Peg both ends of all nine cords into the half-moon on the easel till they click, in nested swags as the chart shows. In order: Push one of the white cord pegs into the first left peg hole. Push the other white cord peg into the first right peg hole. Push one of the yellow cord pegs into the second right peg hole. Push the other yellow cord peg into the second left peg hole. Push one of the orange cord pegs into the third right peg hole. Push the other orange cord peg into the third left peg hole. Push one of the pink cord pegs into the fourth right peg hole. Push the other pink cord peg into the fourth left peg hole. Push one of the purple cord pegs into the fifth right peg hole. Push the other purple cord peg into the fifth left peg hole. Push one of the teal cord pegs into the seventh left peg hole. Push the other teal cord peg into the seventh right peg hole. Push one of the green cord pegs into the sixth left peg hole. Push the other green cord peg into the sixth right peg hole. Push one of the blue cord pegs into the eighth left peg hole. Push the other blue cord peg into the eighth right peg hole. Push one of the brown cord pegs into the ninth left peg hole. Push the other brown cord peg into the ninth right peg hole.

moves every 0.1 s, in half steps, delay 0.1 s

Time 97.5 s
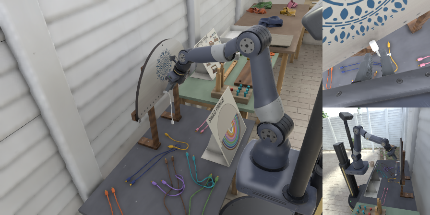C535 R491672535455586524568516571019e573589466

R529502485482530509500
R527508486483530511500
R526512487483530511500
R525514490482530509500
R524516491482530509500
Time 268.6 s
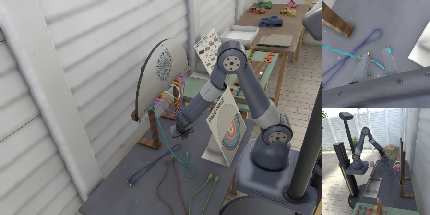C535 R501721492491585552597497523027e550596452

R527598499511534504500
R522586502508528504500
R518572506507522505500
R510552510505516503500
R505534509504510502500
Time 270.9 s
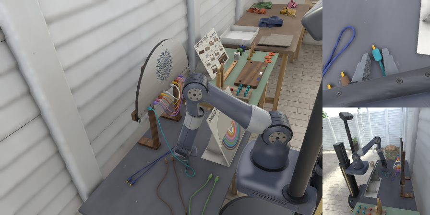C535 R508758498508580560599500486027e519628458

hold
hold
R502500499500500500473
hold
hold
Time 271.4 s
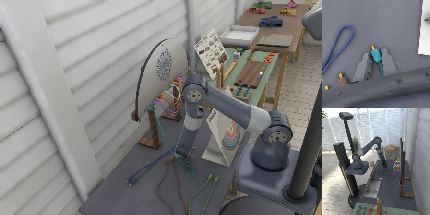C535 R508759498508580560599500486019e518629459

R501498502
hold
hold
R502496499
R502484499
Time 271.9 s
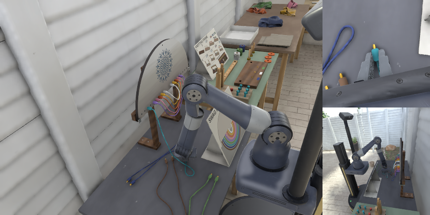C535 R508759498508580560599500486013e518629459

R503468500
R501446502
R501432502
R503446500
R503468500
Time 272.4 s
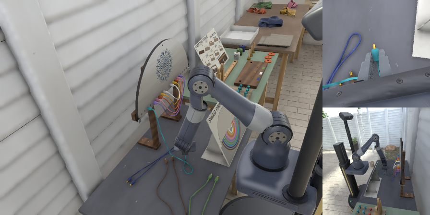C535 R508746498508580560599500486013e526618457

R503486500
R501494502
hold
hold
hold
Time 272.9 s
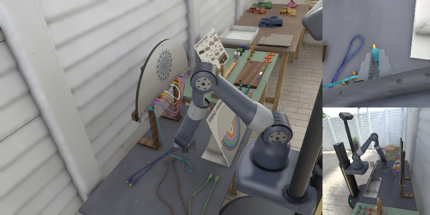C535 R508744498508580560599500486013e527616457

hold
R502500499
hold
hold
hold
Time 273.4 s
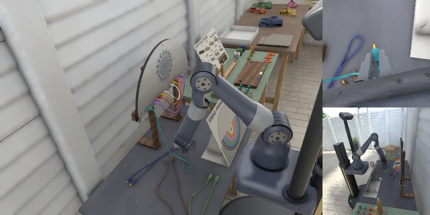C535 R508744498508580560599500486013e527616457

hold
hold
hold
hold
R501496502
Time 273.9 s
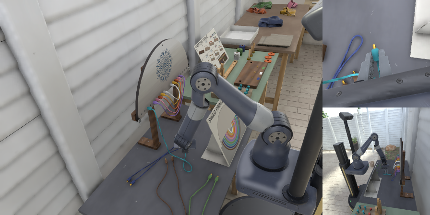C535 R508744498508580560599500486013e527616457

R500482510
R500462523498498501500
R498442535493492501500
R494428543487484500500
R496416549484476500500
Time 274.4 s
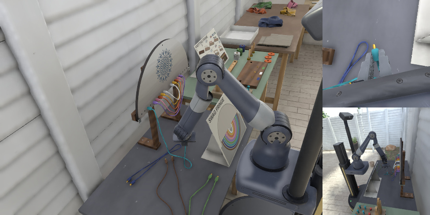C535 R507735503505582557600500491013e533610460

R500410554483472498500
R505410557483470498500
R510412561483470498500
R520418563488468497500
R528422567489466496500
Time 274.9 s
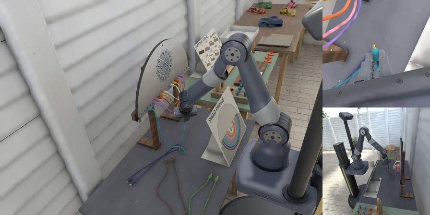C535 R508711519492590543598500517013e557595465

R535428569490464498500
R538432572494464499500
R539434577498464501500
R535438579500464500500
R533446586504464502500
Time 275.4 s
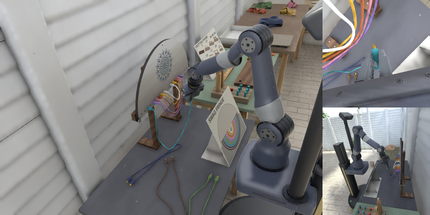C535 R518691539480592534588501548013e574589467

R528454593507464505500
R528460598509466508500
R523464599510468510500
R519468603512468511500
R513472602512470511500
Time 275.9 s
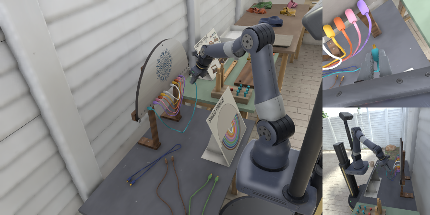C535 R526680565464588531568502574013e579591476

R498482594512474511500
R484490579510478512500
R479500553508486509500
R478504528505492506500
R480504511
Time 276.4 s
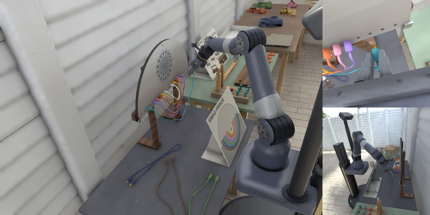C535 R524677587450581529552501586013e579600493

R488502504501496502500
R496500501501498502500
hold
hold
hold
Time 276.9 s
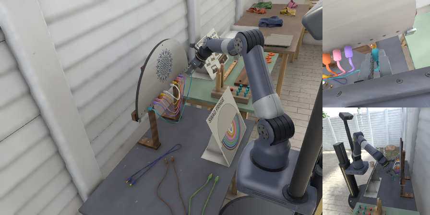C535 R521677588448580529550501587013e577602495

hold
hold
R499498496
hold
hold
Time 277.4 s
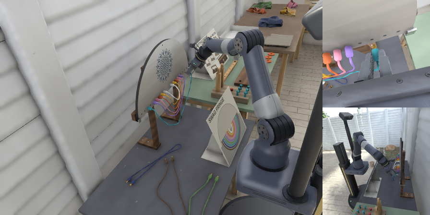C535 R521677588448580529550501587013e577601495

hold
hold
hold
hold
hold
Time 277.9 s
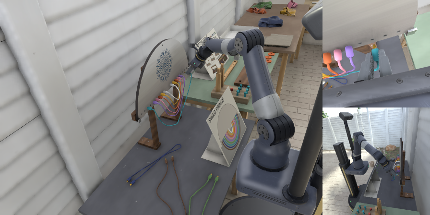C535 R521677588448580529550501587013e577601495

R497498500
R493498503
R491498505
R493498503
R494498502
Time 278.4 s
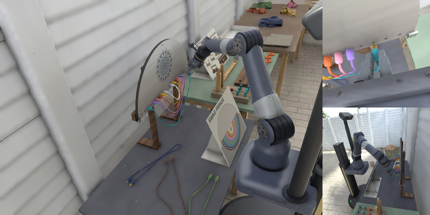C535 R519677589448580529550501587013e577602496

R494498502
R496498501
R496498501
R494498502
R493498503
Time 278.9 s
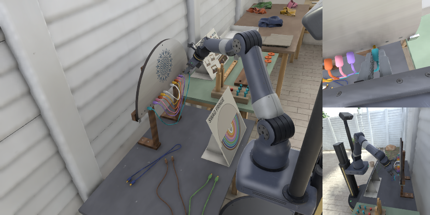C535 R518677589448580529550501587013e576603496

R491498505
R489498506
R487498506
R485498507
R483498508
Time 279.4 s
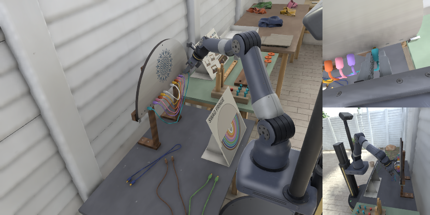C535 R517677590449581529550501587013e575604497

R482498509
hold
hold
R491498505
R496498501
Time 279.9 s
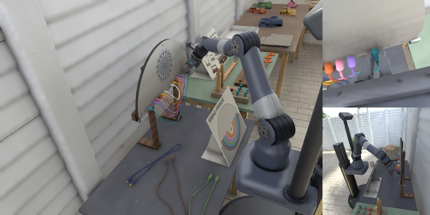C535 R516677590449581528550501587013e574605498

R499498498
R502498496
R502498496
hold
hold
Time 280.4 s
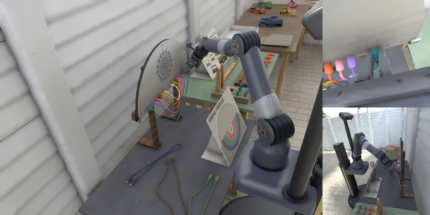C535 R516677590448580530550501587013e575604497

hold
hold
hold
hold
hold
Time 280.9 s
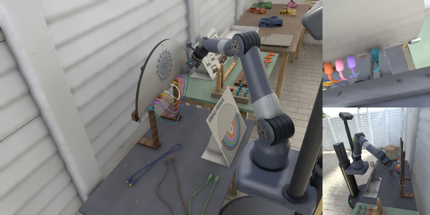C535 R516677590448580530550501587013e575604497

hold
R503498497
R503498497500498500510
R503498497500498500506
R503496497500500500500
R505492496
R509486492
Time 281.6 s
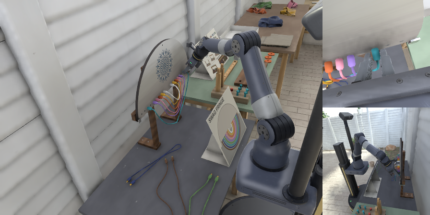C535 R517677590448580529550501587019e575603497

R517476486503502500500
R524468476501504502504
R526464453498506507500
R526468436496510511500
R519476431494516518500
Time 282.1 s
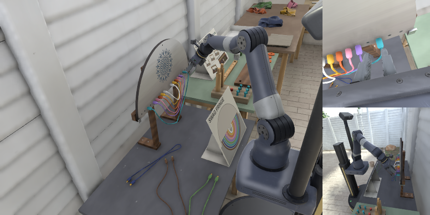C535 R522670582446578531553503585023e579598490

R511486434492522525500
R507494435490524526500
R503498433490524526500
R499502429492524525500
R498506424493526523500
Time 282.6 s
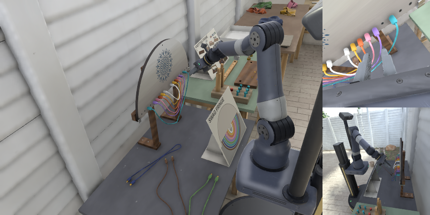C535 R524667564437567538567522571023e585589473

R496512416492526522500
R495516407491528518500
R495522401492528512500
R494526400491524508500
R495526401485524507500
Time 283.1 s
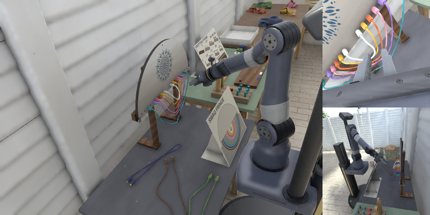C535 R522672539438560550578539550023e590584454

R494526400482526509500
R492528401480524511500
R492530401480522511500
R494532400482520512500
R495536401480518511500
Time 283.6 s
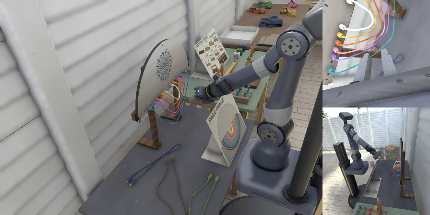C535 R520680512444563554582553523023e598583442

R499544406481514508500
R504552409481512505500
R511560414483510498500
R516568418484508490500
R521576424485508481500
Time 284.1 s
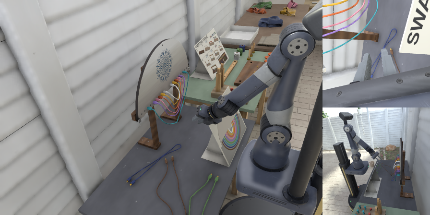C535 R521693486449570550582557503023e598583443

R526580430487510474500
R528580436490512472500
R530580435491514469500
R531578437492518468500
R529576441493520469500
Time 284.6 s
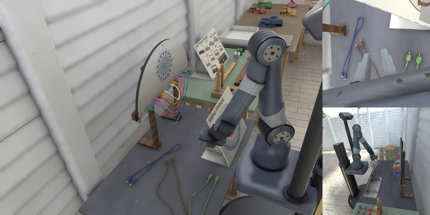C535 R528715467474585547593535488023e575585442

R527572445495522471500
R527568447494526474500
R528568452497528477500
R526566459497528480500
R522562470498524481500
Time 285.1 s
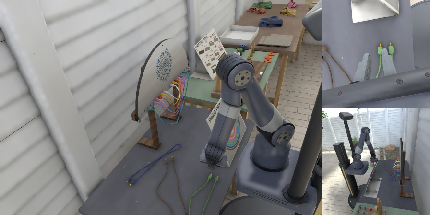C535 R535735452507589546593511465023e548598430

R518554481500516484500
R513544494501508489500
R508532504501504492500
R504516505
R503504503
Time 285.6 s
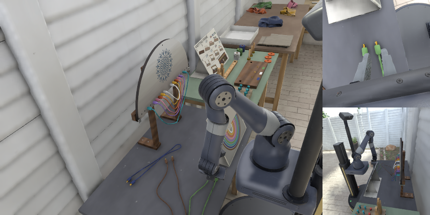C535 R538748448523587544589500454023e532612424

hold
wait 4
R501498504
hold
hold
hold
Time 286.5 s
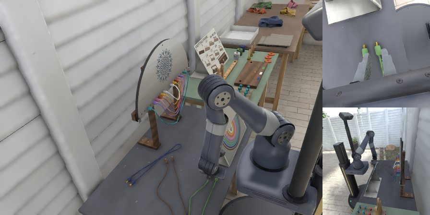C535 R538748449523587544589500454023e532612424

R504512502500502500500
R505526506
R508538509500504500500
R508540509500506500500
R506536508
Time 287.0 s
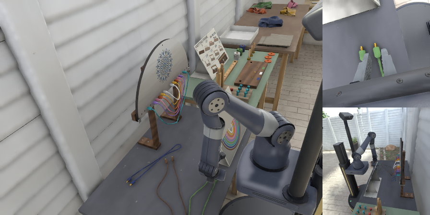C535 R540754450524587544588500452023e527617424

R506528508
R504516505
R503506503
R500502503
hold
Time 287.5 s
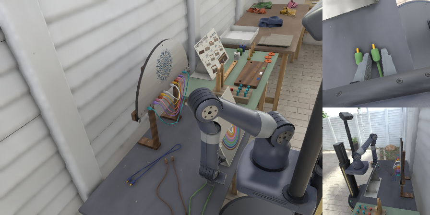C535 R540759451525587544587500451023e522624424

hold
R503498500500500500477
hold
hold
R500500500
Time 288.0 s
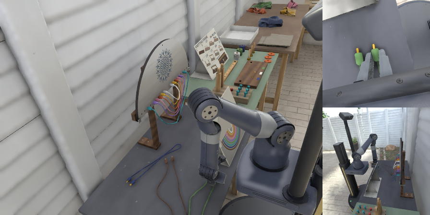C535 R540759451525587544587500451013e522624424

R500498500
R501484502
R501468502
R501448502
R503434500
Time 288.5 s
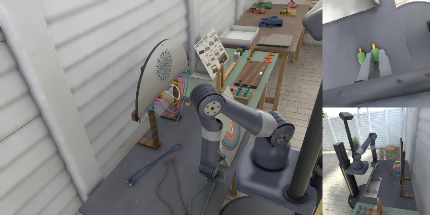C535 R540755451525587543587500451013e525621425

R504446502
R503466503
R501486502
hold
hold
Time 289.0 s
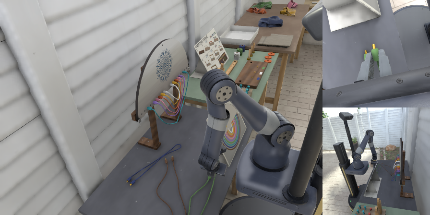C535 R540744451525587543587500451013e534609427

hold
R494494505503494503500
R486486511505486506500
R481480515505478509500
R477476519506472511500
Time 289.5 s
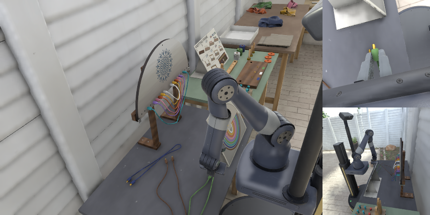C535 R538743453519586547591503458013e535608427

R471472521506470513500
R468468523506468513500
R468466523504466515500
R466466522504466517500
R463464522502468519500
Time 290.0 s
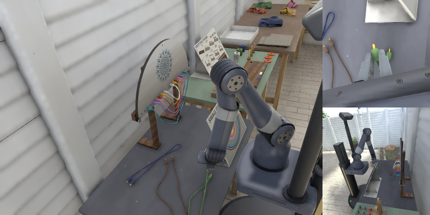C535 R530734459493584553598517487013e543602429

R462462523501470520500
R459458523498472522500
R458454524494474525500
R458452524492478525500
R456450525492482525500
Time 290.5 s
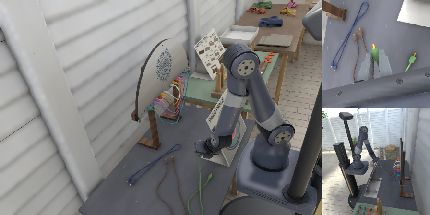C535 R518723465462581546592537512013e554594438

R451444529490484526500
R448438531490484523500
R446430538494482518500
R446426541502478512500
R451430542509474505500
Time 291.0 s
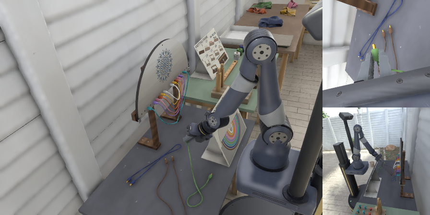C535 R505706474440574532580555522013e571586448

R459440538514472499500
R468454531515474496500
R475466523512480496500
R481472521509484495500
R479470522509482495500
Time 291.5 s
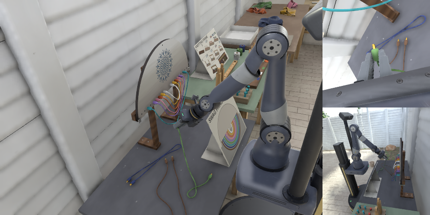C535 R495693483435572526574549546013e581584449

R471464528511476494500
R465456536512470493500
R461452541514468492500
R461452544514468489500
R461460547516472482500
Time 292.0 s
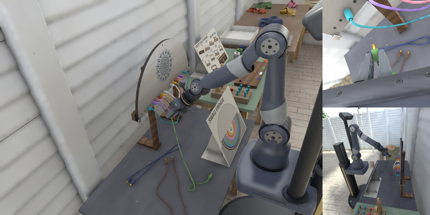C535 R486682492435574518562538569013e582584450

R461470547518478478500
R463480543521482475500
R466492535521486475500
R472502525518490478500
R478506520515492483500
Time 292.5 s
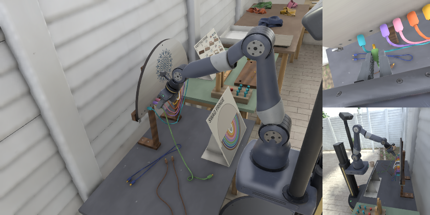C535 R476676503450584521553511584013e573587455

R487506513511494488500
R493504508507496492500
R497502503503498497500
hold
hold
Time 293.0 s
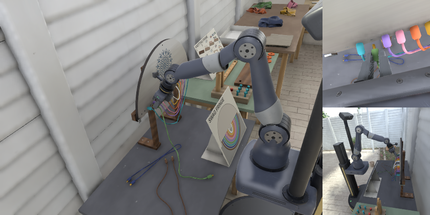C535 R473678506456586525550501586013e567589457

R503498500500500500500
hold
hold
hold
hold
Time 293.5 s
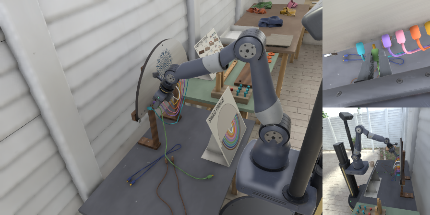C535 R473678506456586525550501586013e567589457

R500498500
R497498503
R493498503
R493498503
R495498504
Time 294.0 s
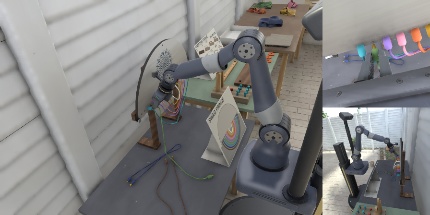C535 R472677507456586525550501586013e566589458

R495498504
R495500504
R497500503
R495498504
R494498505
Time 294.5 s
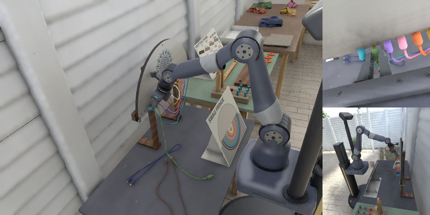C535 R471677507456586525550501586013e564590458

R491498505
R489498506
R488498507
R486498508
R485498510
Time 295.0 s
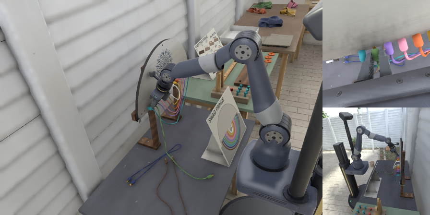C535 R470677508457587524550501586013e563591459

R480498511
R480500511
hold
R489498506
R495498504
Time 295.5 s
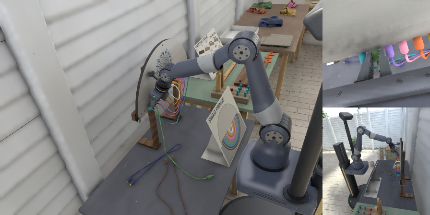C535 R469677508458587524550501586013e562591460

R498498501
R502498499
R504498499
hold
hold
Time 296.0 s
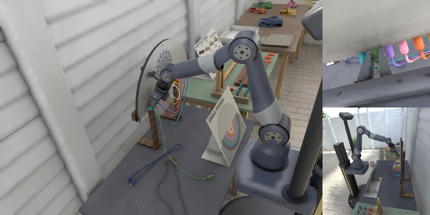C535 R469677508456586525550501586013e563591459

hold
R502498499500500500510
R502498499500500500506
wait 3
R506492498500502500500
R512486496498504501500
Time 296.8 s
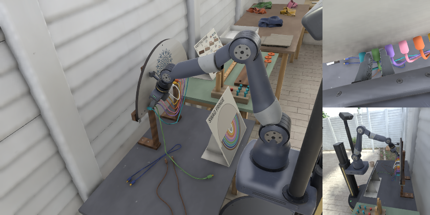C535 R469677508456586525550501586019e563591459

R520474489497508503500
R529464482497514503508
R545454467497524505500
R559450455495530507500
R564454446494534505500
